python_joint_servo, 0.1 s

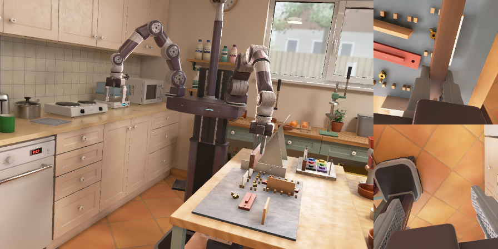R joints 43 18 14 110 0 38 -43, 323 -433 262, 0 0 -100, 0 -100 0, 94. L joints 29 38 28 75 1 40 -29, 465 405 163, 0 -1 -100, 0 -100 1, 17. Torso joints 867. Base. Camera 1843 592 486, -92 -35 -18, -37 92 10
right.servo_j([0.751, 0.315, 0.237, 1.921, 0.000, 0.669, -0.751])
right.gripper.move(0.094)
left.servo_j([0.498, 0.656, 0.481, 1.301, 0.014, 0.700, -0.507])
left.gripper.move(0.017)
torso.move(0.867)
base.move(0.000, 0.000, 0.000)

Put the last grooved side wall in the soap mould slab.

right.servo_j([0.752, 0.315, 0.237, 1.921, 0.000, 0.668, -0.751])
left.servo_j([0.636, 0.669, 0.473, 1.286, 0.001, 0.709, -0.633])
left.gripper.move(0.000)
